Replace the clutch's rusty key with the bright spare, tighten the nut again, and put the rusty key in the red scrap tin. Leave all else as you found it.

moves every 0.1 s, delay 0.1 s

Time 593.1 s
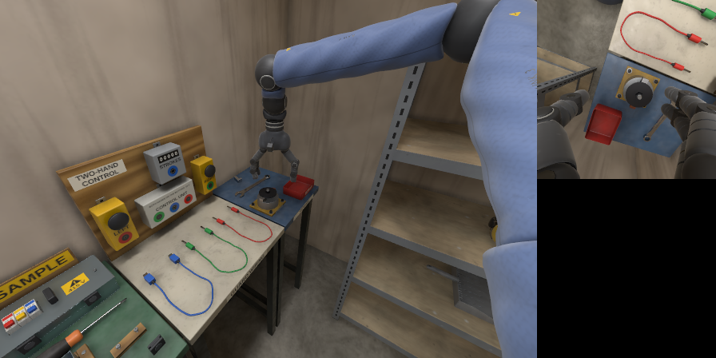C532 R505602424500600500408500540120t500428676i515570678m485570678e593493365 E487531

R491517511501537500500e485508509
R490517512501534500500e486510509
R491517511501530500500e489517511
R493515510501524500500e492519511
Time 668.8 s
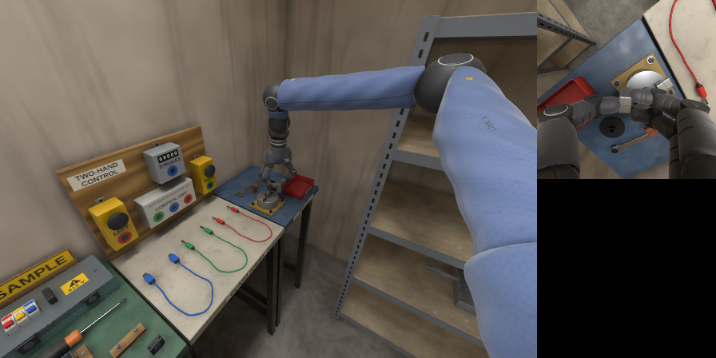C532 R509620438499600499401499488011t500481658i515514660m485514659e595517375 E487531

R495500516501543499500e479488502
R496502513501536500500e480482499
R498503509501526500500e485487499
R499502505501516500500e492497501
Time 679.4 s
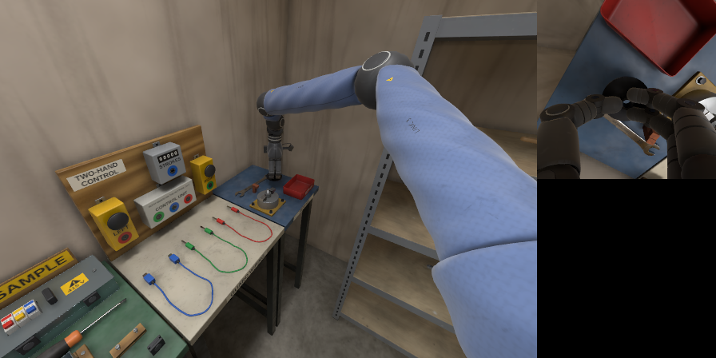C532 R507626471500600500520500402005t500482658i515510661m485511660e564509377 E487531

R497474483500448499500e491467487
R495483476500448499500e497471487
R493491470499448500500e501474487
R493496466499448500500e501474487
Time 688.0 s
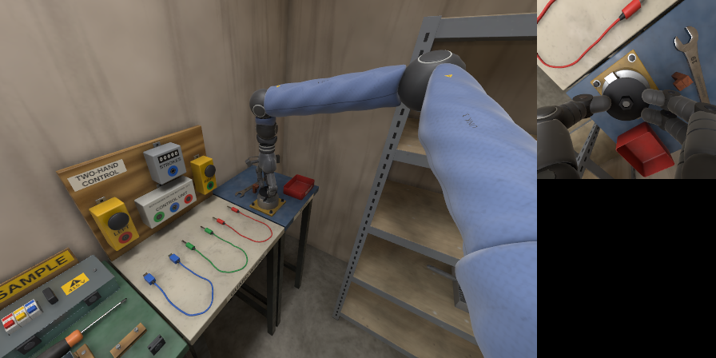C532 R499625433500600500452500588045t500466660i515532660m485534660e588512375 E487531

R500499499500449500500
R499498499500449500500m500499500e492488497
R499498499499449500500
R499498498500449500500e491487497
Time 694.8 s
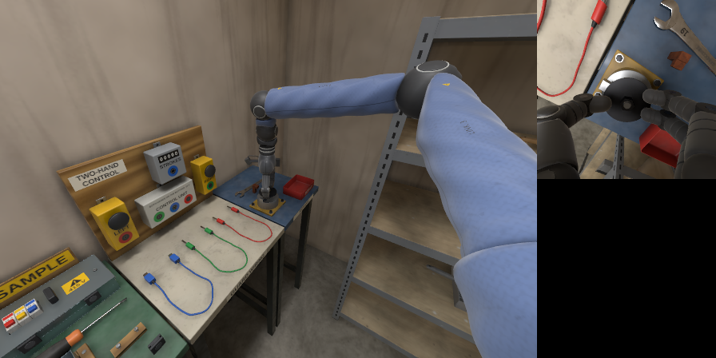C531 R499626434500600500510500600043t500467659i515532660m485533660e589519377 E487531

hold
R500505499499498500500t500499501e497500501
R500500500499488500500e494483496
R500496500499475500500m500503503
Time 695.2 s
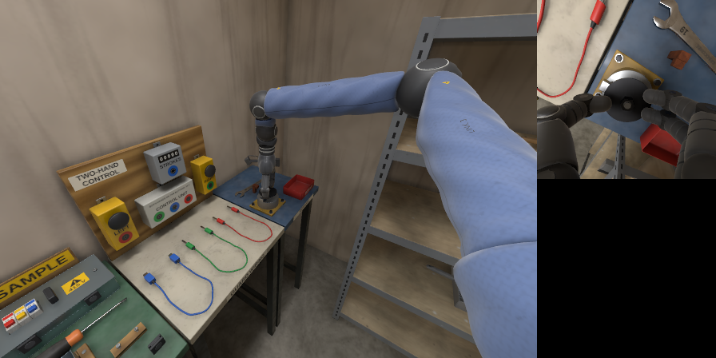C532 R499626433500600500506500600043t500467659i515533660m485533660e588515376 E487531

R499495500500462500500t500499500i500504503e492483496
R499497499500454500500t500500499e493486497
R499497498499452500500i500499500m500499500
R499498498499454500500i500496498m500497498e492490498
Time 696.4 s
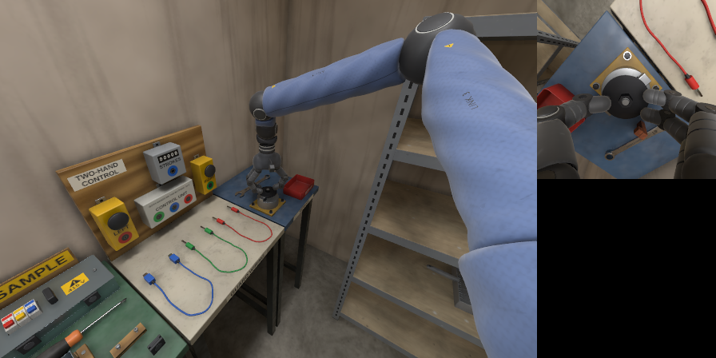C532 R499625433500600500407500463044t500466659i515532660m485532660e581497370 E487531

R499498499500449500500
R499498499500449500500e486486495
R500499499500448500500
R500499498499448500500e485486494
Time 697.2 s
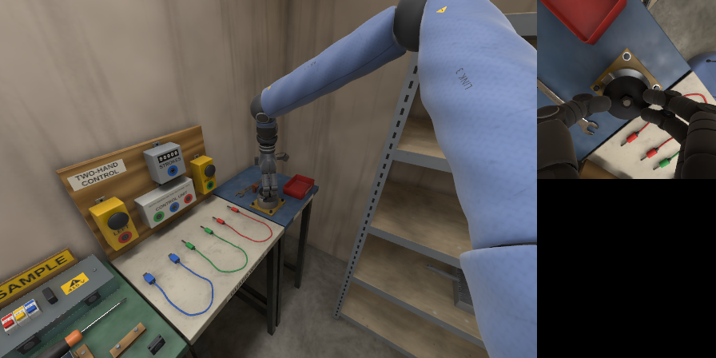C532 R499625433500600500534500406044t500466659i515532660m485532660e569483364 E487531

R499498499500451500500e494497499
R500499499500451500500e499503501
R500499499499451500500e500504502
R500499499499451500500e499504503
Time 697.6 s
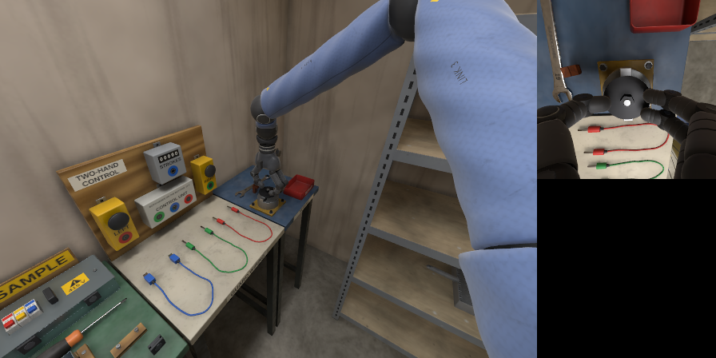C532 R499625433500600500588500452044t500466659i515532660m485532660e567481363 E487531

R499498499500451500500e499503502
R499498498500451500500e500503502
R499498498500451500500e500504502
R499499499500452500500e499504503
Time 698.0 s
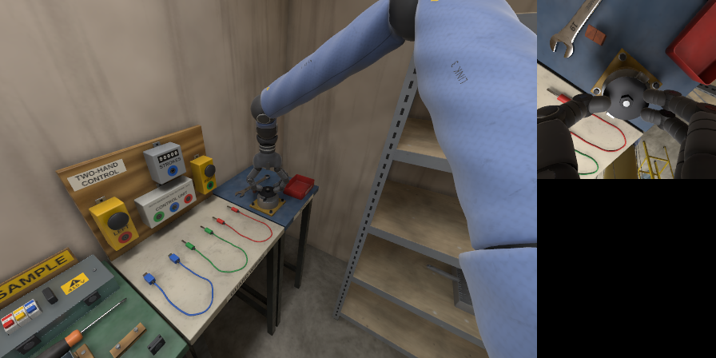C532 R499625433500600500597500522044t500466659i515532660m485532660e568481363 E487531

R499499499500452500500e499504503
R499498499499451500500e499504503
R499500498499455500500e503509505
R499502498500463500500e511517509
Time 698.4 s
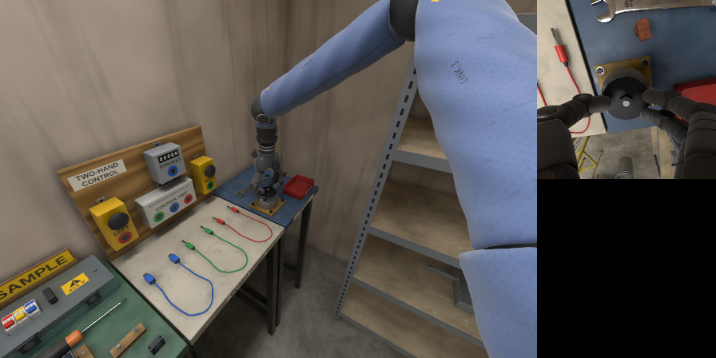C532 R499625433500600500559500581044t500466659i515532660m485532660e568482364 E487531

R500504498500475500500e514521511
R500506498500489500500e510520511
R499506498500504500500e504515508
R498505498500518500500e500510506
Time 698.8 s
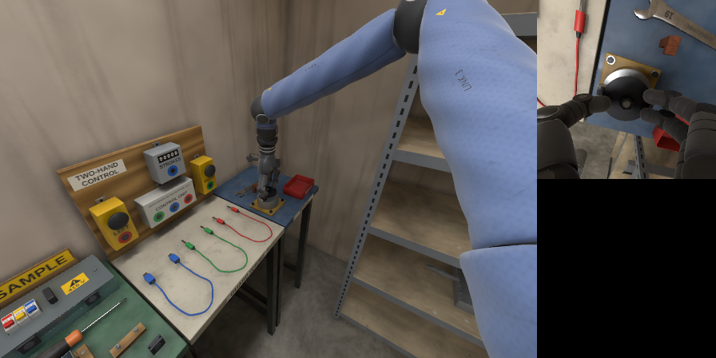C532 R499627433500600500533500594043t500466658i515532659m485532659e573488367 E487531

R498505498499532500500e503513507
R499505499499545500500m500501501
R500505499500552500500
R500505498500553500500
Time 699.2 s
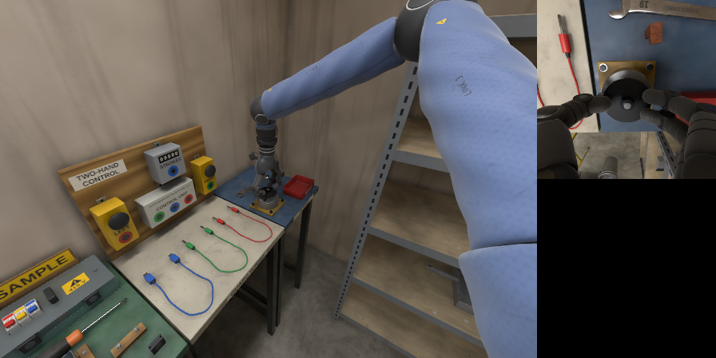C532 R499627434500600500575500566042t500467658i515531659m485532659e577493369 E487531

R499505498500553500500i500501502m500501502
R499505498500553500500t500499502e507521509
R499505498500552500500
R499505498500552500500
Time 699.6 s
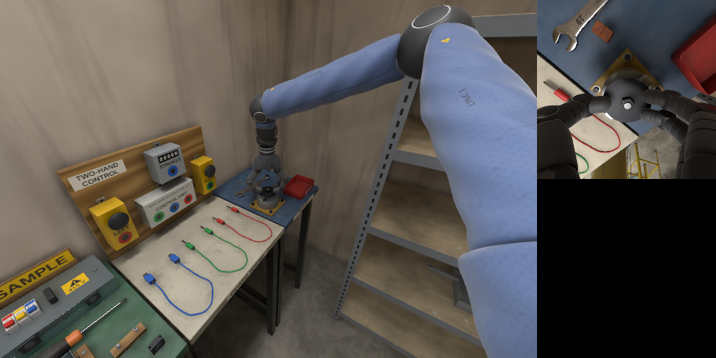C532 R499627434500600500600500497042t500467658i515531659m485532659e581500372 E487531

R499505498500552500500i500502503
R499505498500553500500t500498502m500501503
R499506498500553500500e505520507
R499506498500552500500
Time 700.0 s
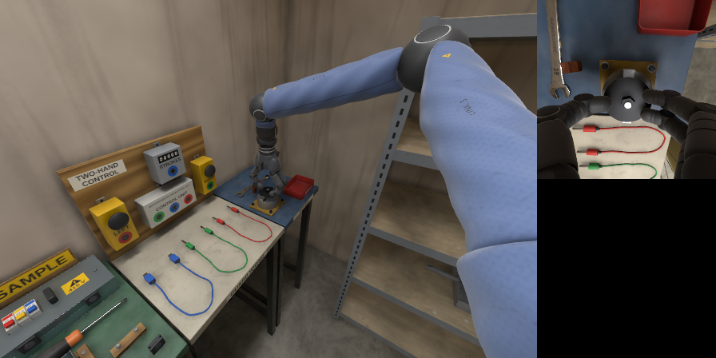C532 R499627434500600500570500429042t500467659i515531660m485532660e584507374 E487531

R498506498500552500500i500503502
R499506499500552500500t500498501
R499506499501552500500i500504502m500502502e505520506
R499506498501553499500t500497501e503517505
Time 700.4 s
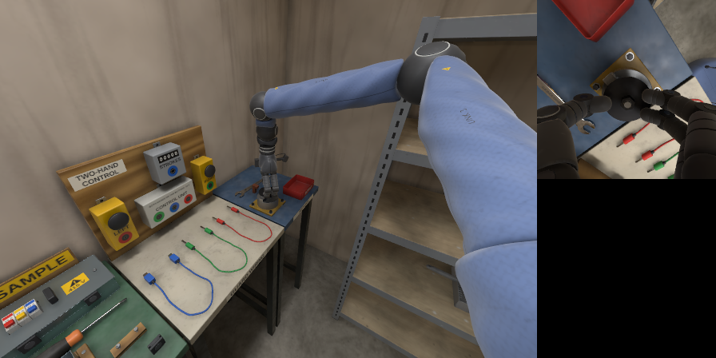C532 R499626434500600499504499400042t500467659i515531660m485532660e587513376 E487531

R498506498501552499500i500504502m500502502e503518505
R498506498500551500500e503518505
R499506498500550500500e504517504
R499506498500550499500i500505502m500503502e502516504
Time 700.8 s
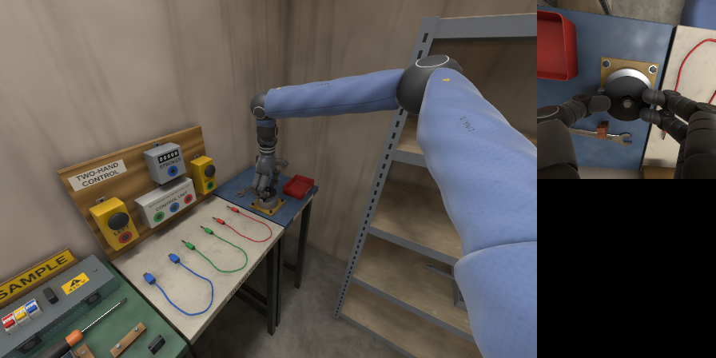C532 R499627434499600500435499424043t500466659i515531660m485531660e589519377 E487531

R499506498500551499500m500504502e501515504
R498506498501551499500t500499501
R498506498501550499500m500504503
R498506498500549499500i500505503m500504503
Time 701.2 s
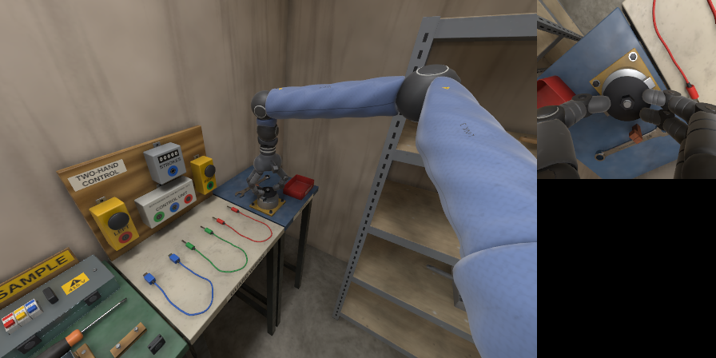C532 R500627434500600500401500486044t500465659i515531660m485531660e591523378 E487531

R498506498500547500500i500501501m500501501e501513503
R498506497500546500500t500502500i500498500m500498500e496499501
R499506497500546499500t500505499i500496499m500496499e495498501
R498506497500548499500i500496499e498507502
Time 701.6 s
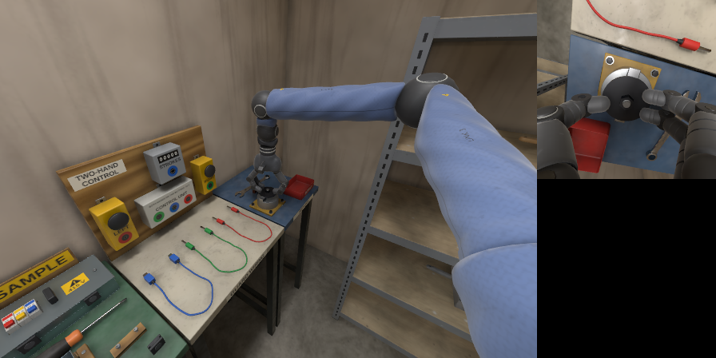C532 R499627434500600500414500551042t500466658i515530659m485530659e590524378 E487531

R499505498500549500500i500499500m500499500e501513503
R500504498500549500500i500502501m500502501e501513503
R499504498500547500500t500499501i500503502e499506502
R499504498500542500500i500503502m500503502e496495500
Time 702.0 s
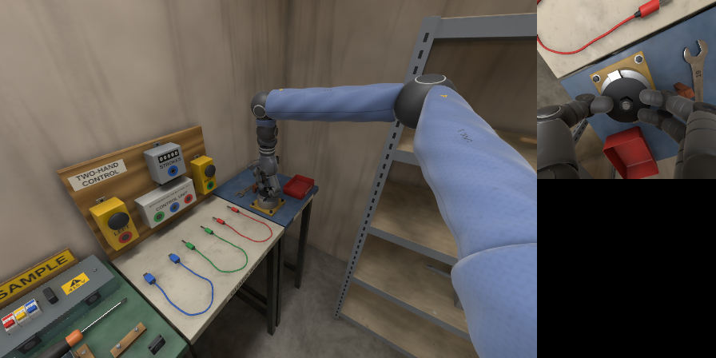C532 R499627433500600500467500594035t500470657i515528658m485528658e591526379 E487531

R499504498500536500500t500497502i500503502e493482497
R499504498500525500500e493483497
Rm500503502e496493499
Ri500503502
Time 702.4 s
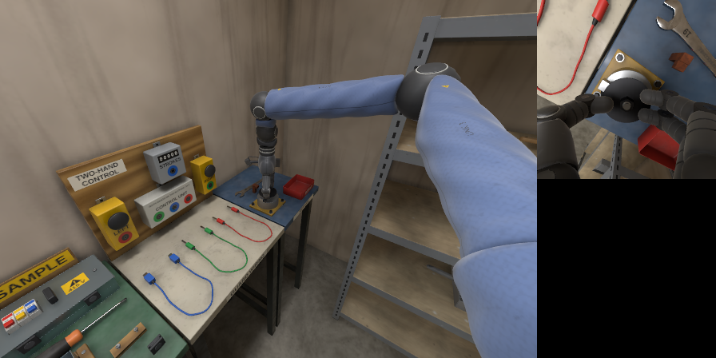C532 R499627434500600500509500600036t500470657i515528658m485529658e589519377 E487531

R500504498500501500500
hold
Ri500504502
R500500499500494500500e494491499
R500495499500482500500e491479496
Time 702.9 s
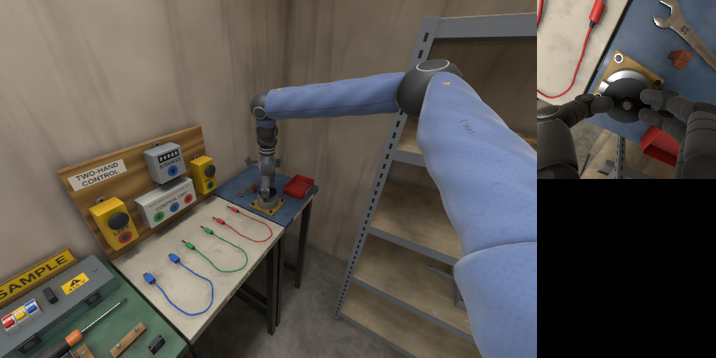C532 R499627433500600500509500600037t500470657i515528658m485529658e589517377 E487531

R499493499500468500500t500498501e492479495
R499494499500457500500e492485497
R499496499500452500500t500499500e492487497
R500498498500453500500
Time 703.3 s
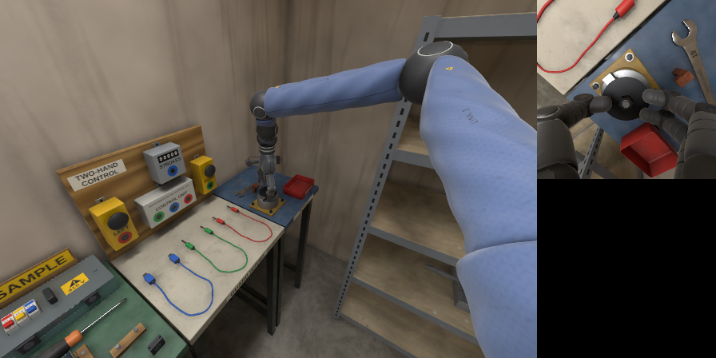C532 R499626433500600500459500591042t500467658i515532660m485531660e586509374 E487531

R500499498500456500500m500501500
R499499499500455500500
R499499499500452500500
R499498499500450500500
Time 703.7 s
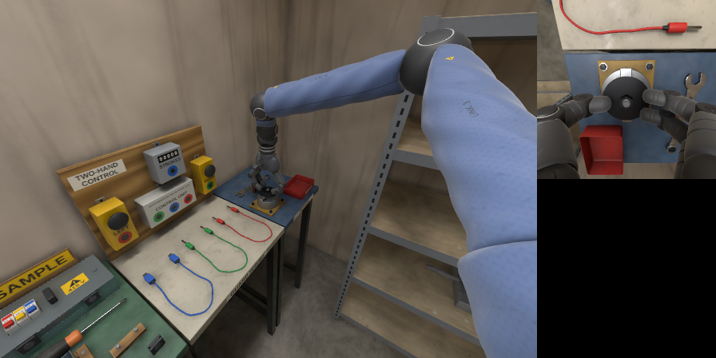C532 R499626433500600500411500545042t500467658i515532660m485532660e584504373 E487531

R499498499500449500500
R499498499500449500500e489488497
R500498499500449500500
R500498499500449500500
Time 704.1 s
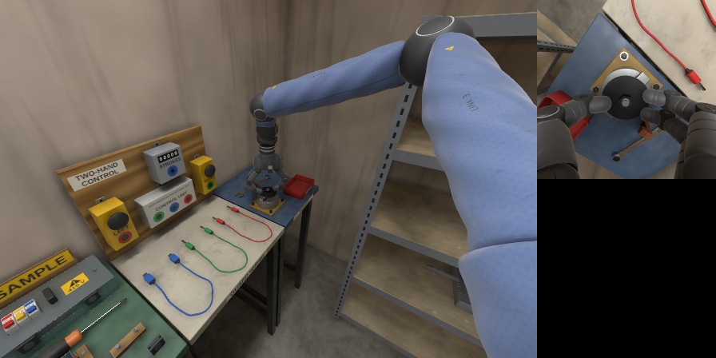C532 R499625433500600500404500472043t500467658i515532660m485532660e581498371 E487531

R500499499500449500500e487486496
R499499499500449500500
R499498498500449500500
R500498498500448500500e485485494
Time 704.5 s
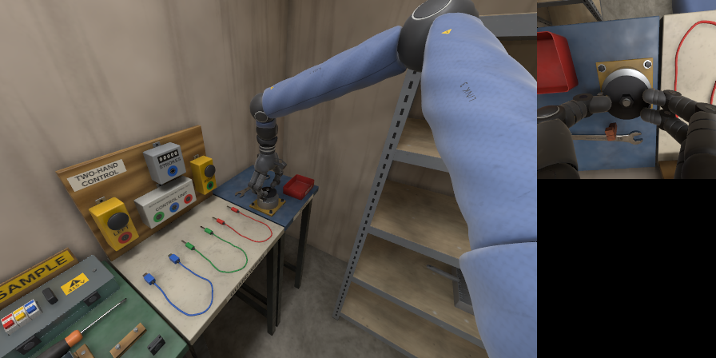C532 R499626433500600500449500414043t500467658i515532660m485532660e577492368 E487531

R500498499500447500500
R499498499500447500500
R499498499500447500500e482486494
R500498499500449500500
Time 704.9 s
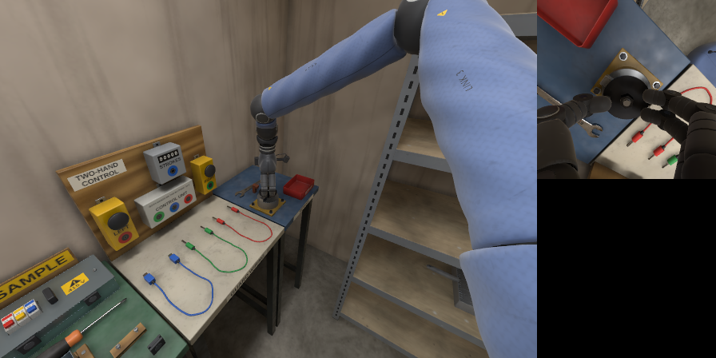C532 R499626433500600500524500403043t500467658i515532660m485532660e570484365 E487531

R499498499500450500500e490494497
R499499499500451500500e497502501
R500499499500451500500e500504503
R500499499500451500500e500504503
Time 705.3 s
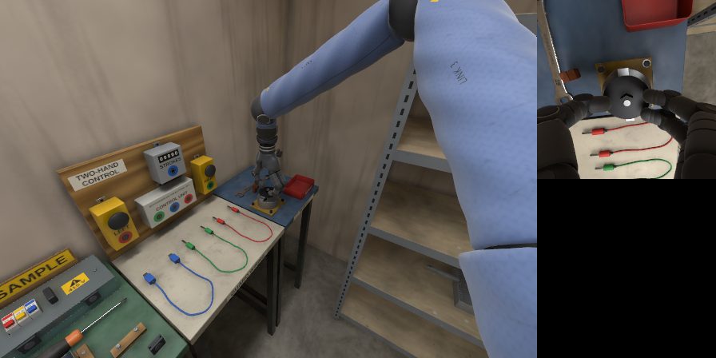C532 R499626433500600500583500445043t500467658i515532660m485532660e568481363 E487531

R499498498500452500500e499503502
R499499498499452500500e499504502
R499498499499451500500e499504503
R499499499500451500500e500504503
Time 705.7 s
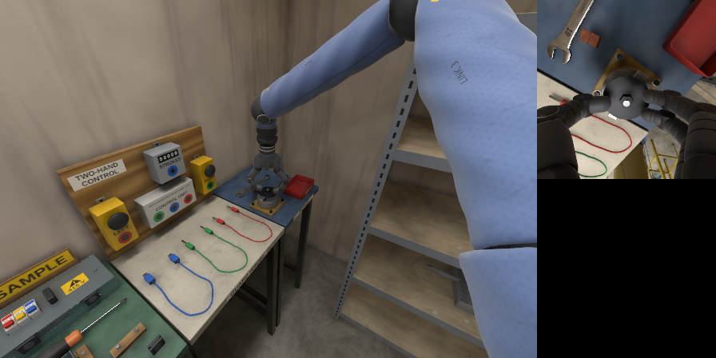C532 R499626433500600500599500513043t500467658i515532660m485532660e567481363 E487531

R499498499500451500500e500504502
R500498499500451500500e499504502
R499499499500453500500e500505503
R499501498500459500500e507512507
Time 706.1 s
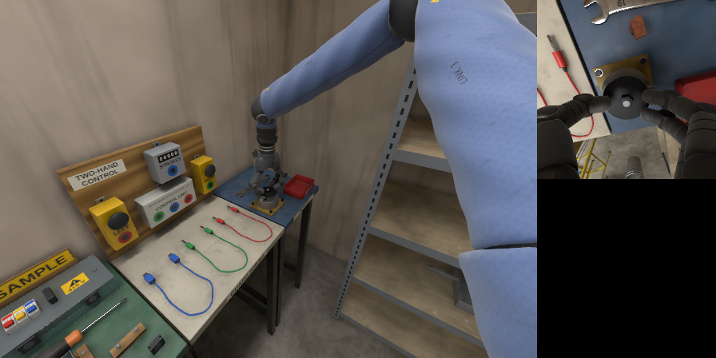C532 R499625433500600500566500575043t500467658i515532660m485532660e568481363 E487531

R499503497499468500500e513520511
R500505498499482500500e513521511
R499506499500496500500e508518510
R498504499500512500500e502511506
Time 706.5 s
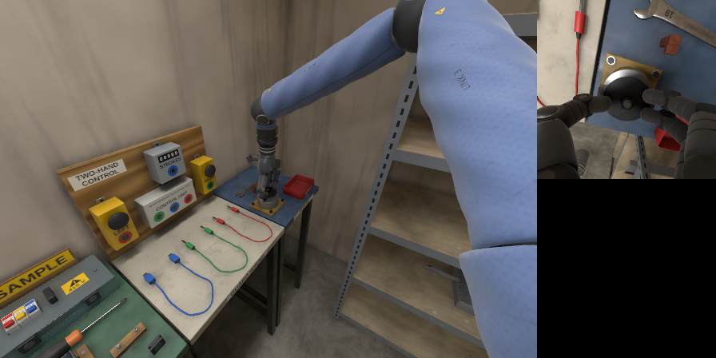C532 R499627433500600500533500594042t500467658i515532659m485532659e572487366 E487531

R498504498500525500500e501510505
R499504498500539500500t500499501i500501502m500500502
R500504499500549500500i500502502
R500504499500553500500m500500502
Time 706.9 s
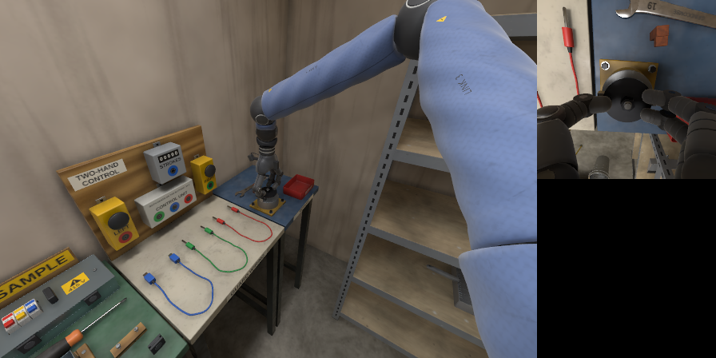C532 R499627433500600500568500573042t500467658i515531659m485532659e576492369 E487531

R499504498500553500500t500499502i500503502m500501502
R499504498500553500500e508522510
R499504498500553500500i500503502m500501502e507521509
R499505498500552500500i500503502m500501502e507522509
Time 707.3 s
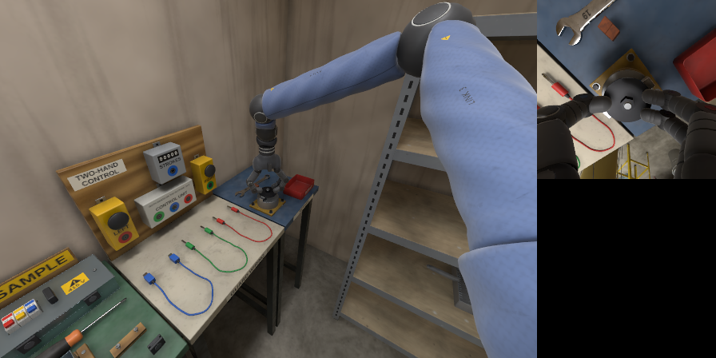C532 R499627434500600500600500506042t500467658i515531660m485532659e580499371 E487531

R499505498500552500500t500498501e507522508
R499505498500552500500i500503502e507522508
R499505498500553500500t500497502e507522508
R499505498500553500500e507521507
